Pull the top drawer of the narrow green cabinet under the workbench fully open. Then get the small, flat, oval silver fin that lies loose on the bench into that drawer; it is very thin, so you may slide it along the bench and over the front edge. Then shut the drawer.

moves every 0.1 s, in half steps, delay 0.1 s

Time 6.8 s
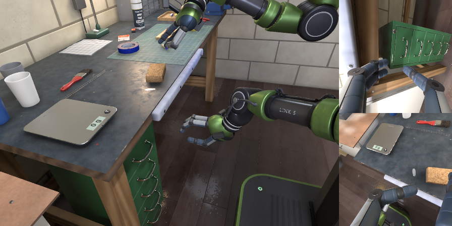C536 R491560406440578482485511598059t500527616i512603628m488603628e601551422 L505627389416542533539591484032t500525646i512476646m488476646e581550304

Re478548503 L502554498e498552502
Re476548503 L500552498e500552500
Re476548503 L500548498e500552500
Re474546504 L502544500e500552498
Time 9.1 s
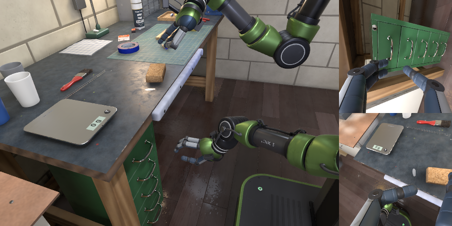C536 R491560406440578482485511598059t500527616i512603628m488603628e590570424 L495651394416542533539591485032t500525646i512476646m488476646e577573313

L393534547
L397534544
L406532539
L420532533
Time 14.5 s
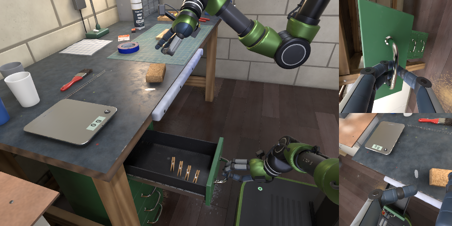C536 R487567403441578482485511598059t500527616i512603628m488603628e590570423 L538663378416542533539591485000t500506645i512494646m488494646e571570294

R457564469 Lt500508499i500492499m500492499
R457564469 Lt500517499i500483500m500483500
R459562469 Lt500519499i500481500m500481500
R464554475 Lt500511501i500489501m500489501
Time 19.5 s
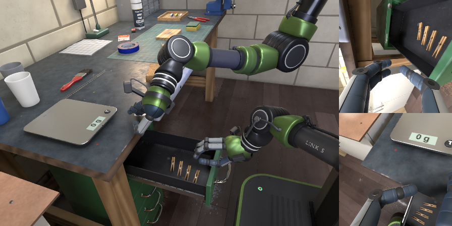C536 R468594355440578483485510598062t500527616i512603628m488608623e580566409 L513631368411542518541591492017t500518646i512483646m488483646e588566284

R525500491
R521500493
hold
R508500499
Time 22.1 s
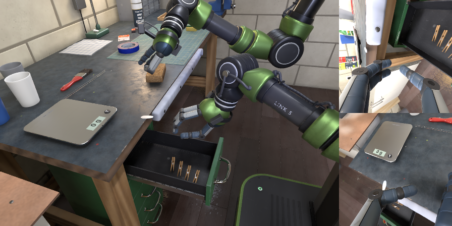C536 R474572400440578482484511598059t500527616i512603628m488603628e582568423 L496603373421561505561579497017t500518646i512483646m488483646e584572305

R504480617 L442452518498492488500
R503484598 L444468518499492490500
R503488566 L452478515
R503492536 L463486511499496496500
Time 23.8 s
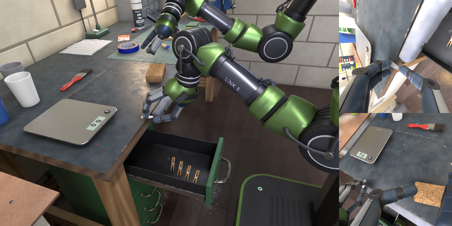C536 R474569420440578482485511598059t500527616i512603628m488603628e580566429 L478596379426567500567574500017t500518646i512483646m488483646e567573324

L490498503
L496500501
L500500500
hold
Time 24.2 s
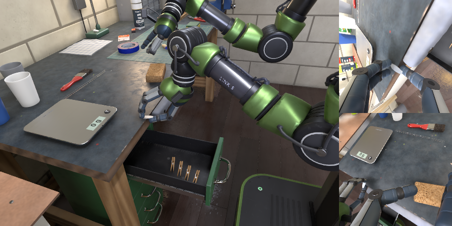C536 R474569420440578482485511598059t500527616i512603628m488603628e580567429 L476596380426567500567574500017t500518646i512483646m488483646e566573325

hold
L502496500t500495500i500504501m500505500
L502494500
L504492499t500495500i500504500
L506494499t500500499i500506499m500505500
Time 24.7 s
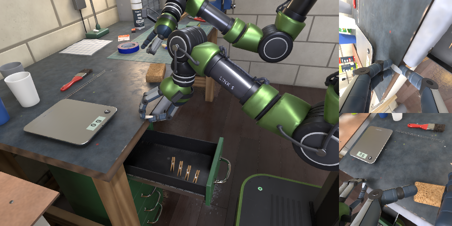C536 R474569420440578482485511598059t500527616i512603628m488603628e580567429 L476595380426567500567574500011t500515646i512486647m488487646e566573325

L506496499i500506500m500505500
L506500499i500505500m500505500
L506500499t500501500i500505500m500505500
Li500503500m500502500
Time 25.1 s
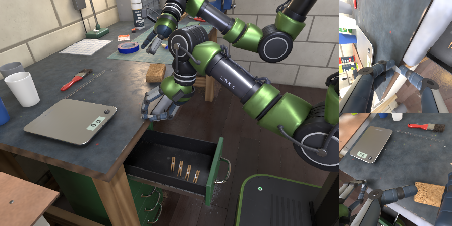C536 R474569420440578482485511598059t500527616i512603628m488603628e580567429 L477595380426567500567574500006t500516645i512492647m488492647e567573324

Lt500496499i500502499m500502499
L502498500t500497500i500503500m500503500
Lt500496500
Lt500501500i500499500m500499500
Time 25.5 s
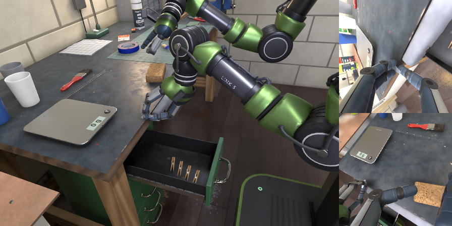C536 R474569420440578482485511598059t500527616i512603628m488603628e580566429 L477595380426567500567574500002t500514645i512495647m488494647e567573324

Lt500498499i500502499m500502499
Lt500495497i500504497m500505497
L502496500t500495498i500504498m500504498
L502494500m500505498
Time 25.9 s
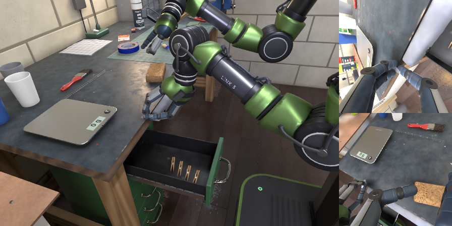C536 R474569420440578482485511598059t500527616i512603628m488603628e580567429 L477595380426567500567574500000t500510643i512497645m488496645e567573324

L502490500i500502500
L502486500
L504486499t500498500
L504486499
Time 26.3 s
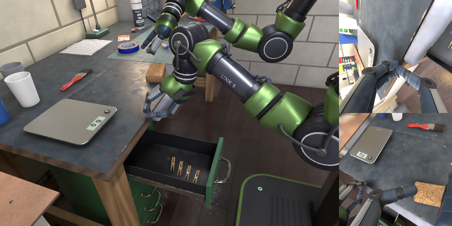C536 R474569420440578482485511598059t500527616i512603628m488603628e580567429 L477593380426567500567574500000t500509643i512498645m488498645e566573325

hold
L502494500t500498499i500502499m500502499
hold
hold
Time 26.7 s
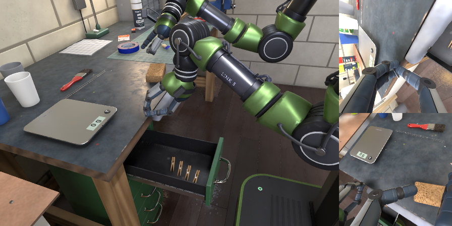C536 R474569420440578482485511598059t500527616i512603628m488603628e580567429 L477592380426567500567574500000t500509643i512499645m488498645e566573325

hold
L514496496
L529496492500502500500
L551502489500504500500
R502498500 L567510487500506500500
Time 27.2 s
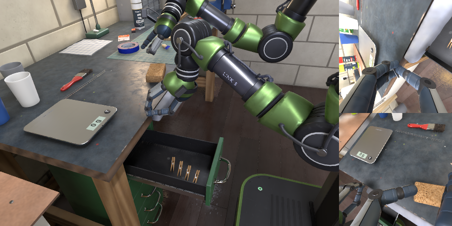C536 R474569420440578482485511598059t500527616i512603628m488603628e580567429 L480592379426567501567574499000t500509643i512499645m488498645e569573323

L575524490500506500500m500502500
L576542492500508498500
L556570496499508492500
L532594500498508486500m500502499
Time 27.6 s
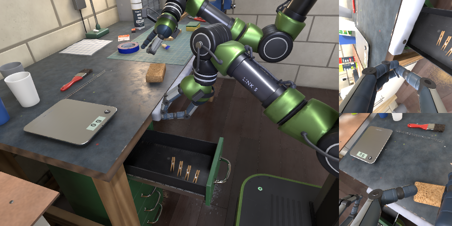C536 R475569420440578482485511598059t500527616i512603628m488603628e580566429 L492597378426568504567574496000t500509643i512499645m488498645e577573314

L512610502500508482500
L504616501499508480500
L500616502499508480500
L496616503497506480500
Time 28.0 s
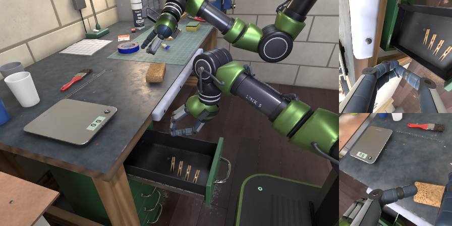C536 R474569420440578482485511598059t500527616i512603628m488603628e580566429 L495616378434575506574566492000t500509643i512499645m488498645e577573314

L492612503498506482500
L488610504500506484500
L484606502500504486500
L484606502498504488500
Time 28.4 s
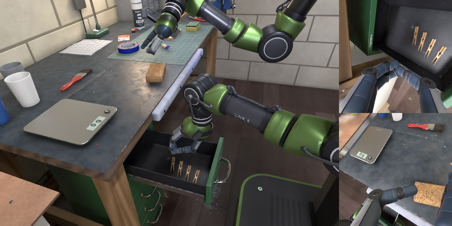C536 R474569420440578482485511598059t500527616i512603628m488603628e580566429 L493636379442581508581558489000t500509643i512499645m488498645e573573318

L482604502498504488500
L482600504498504488500
L484588502499504490500
L488572502499502492500
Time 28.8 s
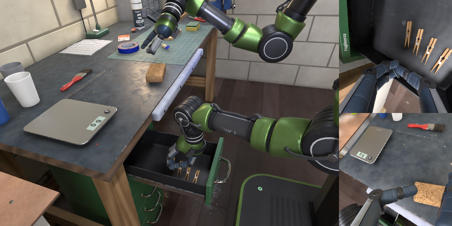C536 R474569420440578482485511598059t500527616i512603628m488603628e580566429 L490655380449585508584552487000t500509643i512499645m488498645e566573325

L492556501
L494546503
L496536501
L498528500
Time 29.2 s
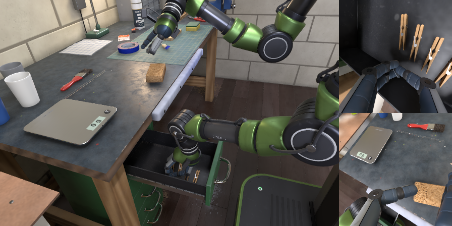C536 R474569420440578482485511598059t500527616i512603628m488603628e580566429 L488665380451587508586550486000t500509643i512499645m488498645e561572328

L500516500
L500508500
hold
hold
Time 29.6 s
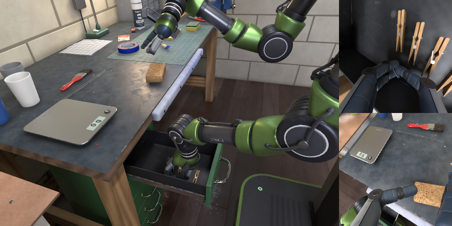C536 R474569420440578482485511598059t500527616i512603628m488603628e580566429 L488668380451587508586550486000t500509643i512499645m488498645e560572329

hold
L502502500
L502504500t500499500i500501500m500501500
Lt500501500i500499500m500499500
L500500500t500502500i500498500m500498500
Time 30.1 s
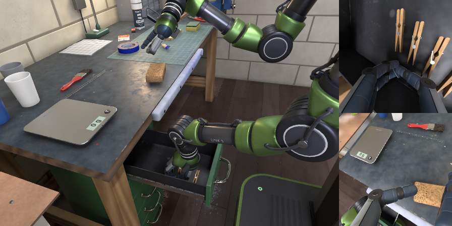C536 R474569420440578482485511598059t500527616i512603628m488603628e580566429 L488669380451587508586550486000t500509644i512498645m488498645e560572329

L500494500t500504500i500496500m500496500
L500486500t500505500i500495500m500495500
L504472497t500514501i500483501m500483501
L508460497t500521501i500475501m500475501
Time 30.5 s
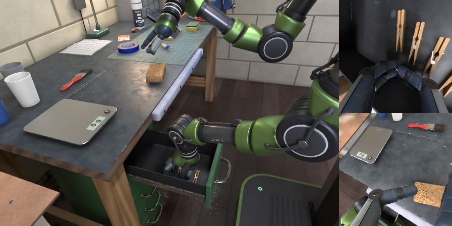C536 R474569420440578482485511598059t500527616i512603628m488603628e580566429 L488667380451587508586550486006t500516644i512492645m488492646e561572329

L514446496500500502500t500517501i500478501
L520434497501502506500t500509501i500486501
L532422498504504514500m500494500
L542412498505506522500
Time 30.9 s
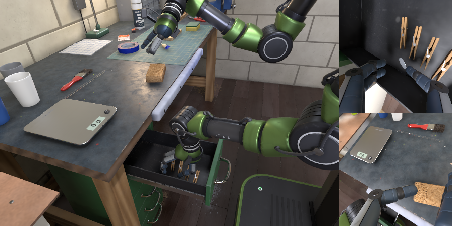C536 R474569420440578482485511598059t500527616i512603628m488603628e580566429 L491656380448585509584552486044t500532645i512471647m488471646e567573323

L550408499506506525500
L553406501506508527500i500499500
L548414499506506527500
L542428500505506524500
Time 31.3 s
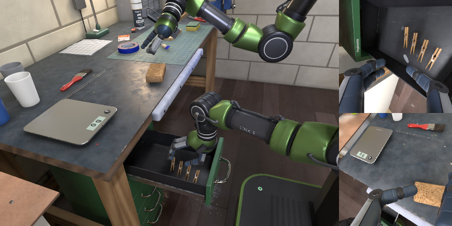C536 R474569420440578482485511598059t500527616i512603628m488603628e580566429 L499640380437576514574565484045t500532645i512470647m488470646e579573312

L528450500502504516500
L516472502501502510500
hold
hold
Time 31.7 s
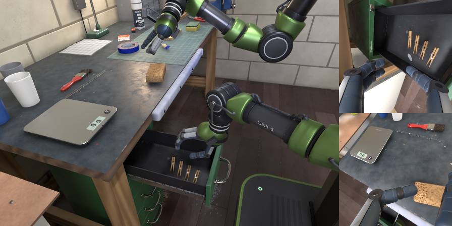C536 R474569420440578482485511598059t500527616i512603628m488603628e580566429 L503634380431571516569571484045t500532645i512470647m488470646e583572307

hold
L531496494503504506500
L565492487504506512500
L600490480504508518500
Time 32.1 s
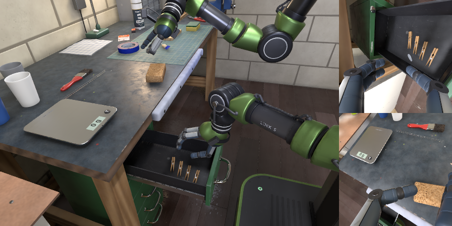C536 R474569420440578482485511598059t500527616i512603628m488603628e580566429 L507633379430569517567573484045t500532645i512470647m488470646e585572303

L618488478507508521500
L628488476507508523500
L628492476507510525500
R500500500 L622508479507510525500
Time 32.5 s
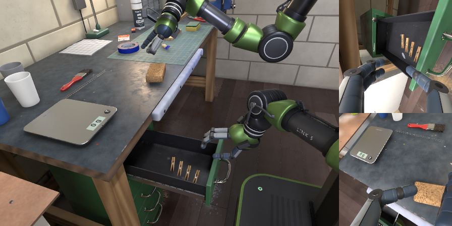C536 R475568420440578482485511598059t500527616i512603628m488603628e580566429 L528631376422558523555582483045t500532645i512470647m488470646e582567284

L611528483509512525500
L583558489509510519500
L554580497506508513500
L527596502503504508500
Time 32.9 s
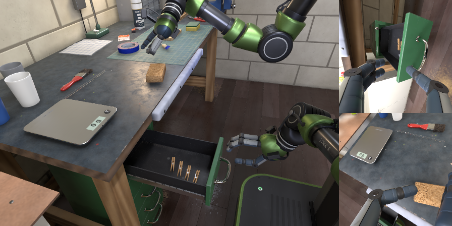C536 R474569420440578482485511598059t500527616i512603628m488603628e580566429 L543639374417546530544589484045t500532645i512470647m488470646e566566281

L513600506503504506500
L507594505501504506500
L503582504
L497566505500502502500
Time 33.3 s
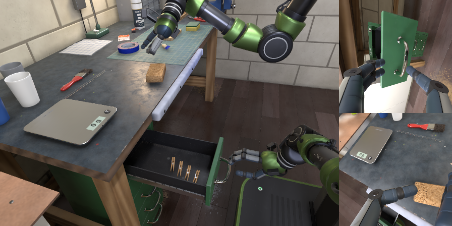C536 R474569420440578482485511598059t500527616i512603628m488603628e580566429 L545655375415542532539591484045t500532645i512470647m488470646e566569290

L487550508
L473532512
L464518515
L460508516
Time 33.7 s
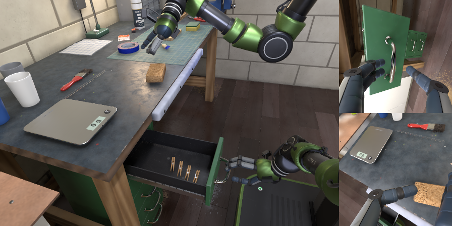C536 R474569420440578482485511598059t500527616i512603628m488603628e580566429 L541662377415542533539591485045t500532645i512470647m488470646e570570294

L458502516
L448500519
L433498525
L412500536
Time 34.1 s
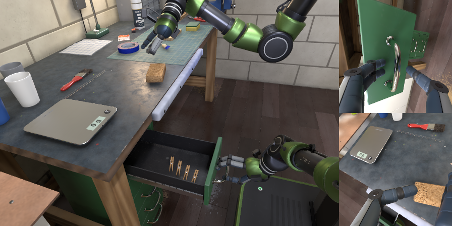C536 R474569420440578482485511598059t500527616i512603628m488603628e580566429 L532663380416542533539591484044t500532645i512471646m488471646e575571296

L395500543
L383498546i500498501m500498501
L379498547i500497501
L379498547
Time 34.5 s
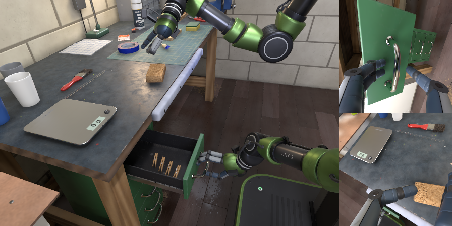C536 R474569420440578482485511598059t500527616i512603628m488603628e580566429 L513663387416542533539591484043t500532645i512471646m488471646e578573307

L381498547m500497501
L381498547i500496501
L381498547m500497501
L379498547m500496501
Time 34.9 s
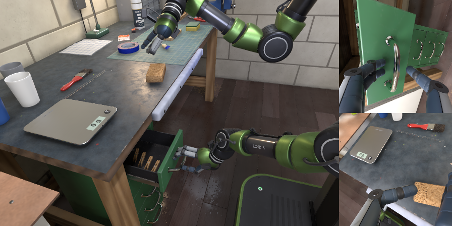C536 R474569420440578482485511598059t500527616i512603628m488603628e580566429 L492663395415542533539591484044t500532645i512471647m488471646e572573321

L381498547i500496501
L385496546
L395496543
L416496534i500496500
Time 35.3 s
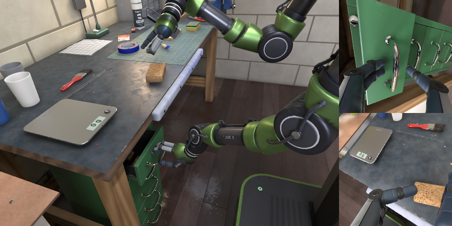C536 R474569420440578482485511598059t500527616i512603628m488603628e580566429 L472663403415542533539591485044t500532645i512470647m488470647e557570337

L439496525
L458498516
L469498512m500497500
L481500507i500500501
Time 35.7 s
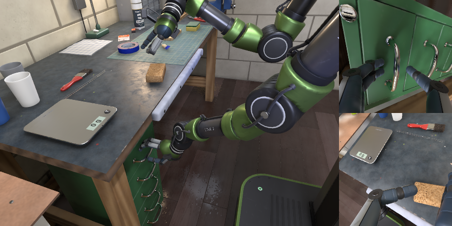C536 R474569420440578482485511598059t500527616i512603628m488603628e580566429 L463663407415542533539591484046t500532645i512468646m488469647e548566345

Li500500501
hold
hold
L504492497t500504500i500493501m500491502
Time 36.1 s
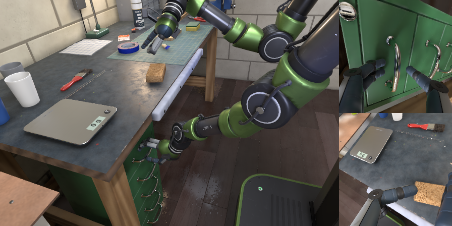C536 R475569420440578482485511598059t500527616i512603628m488603628e580566429 L463663407415541533538591485044t500532645i512471646m488470645e547565346

L519486493t500513500i500482501m500480501
L544476484t500517500i500473500m500472500
L565466475i500474499m500473499
L584462466i500489499m500487499
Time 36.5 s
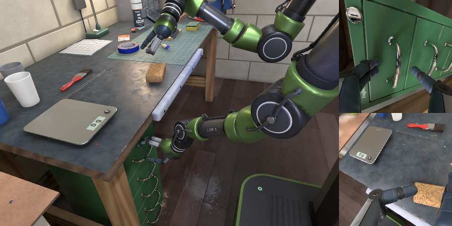C536 R474569420440578482485511598059t500527616i512603628m488603628e580566429 L468660405415542533539591484082t500547646i512448647m488447647e556570338

L594460463i500502500m500503500
L598460460i500507500m500509500
L598460460
L586466464m500504500
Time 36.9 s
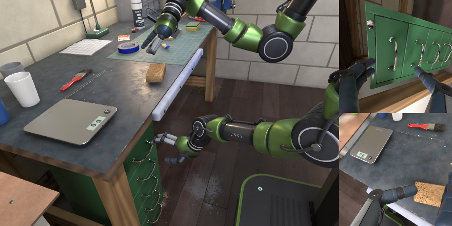C536 R475569420440578482485511598059t500527616i512603628m488603628e580567429 L484653399416543533540590484081t500549645i512450646m488450646e570573322

L569472470
L546482480
L525490489
L512496496
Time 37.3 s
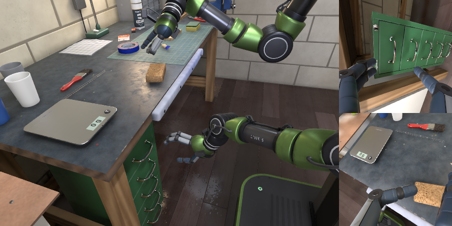C536 R474569420440578482485511598059t500527616i512603628m488603628e580566429 L493649395416542533539591484080t500549645i512451646m488451646e576573314

hold
hold
hold
hold
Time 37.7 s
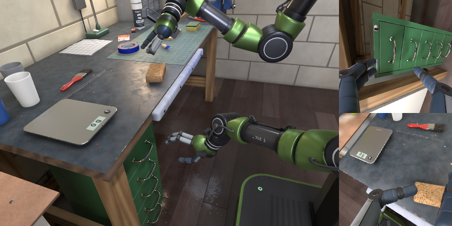C536 R474569420440578482485511598059t500527616i512603628m488603628e580566429 L494649395415542533539591485080t500549645i512451646m488451646e577573314

hold
hold
hold
hold
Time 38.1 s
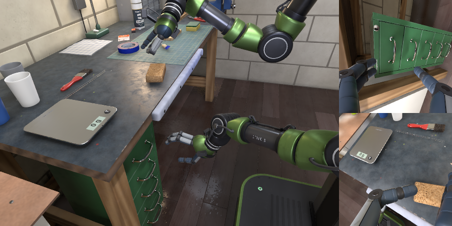C536 R474569420440578482485511598059t500527616i512603628m488603628e580566429 L494649395415542533539591484080t500549645i512451646m488451646e577573314

hold
hold
hold
hold
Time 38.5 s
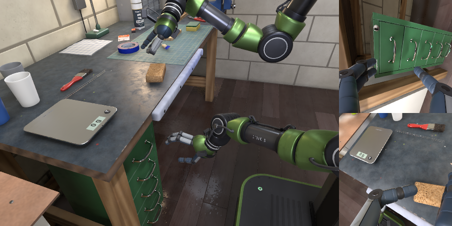C536 R474569420440578482485511598059t500527616i512603628m488603628e580566429 L494649395415542533539591484080t500549645i512451646m488451646e577573314

done
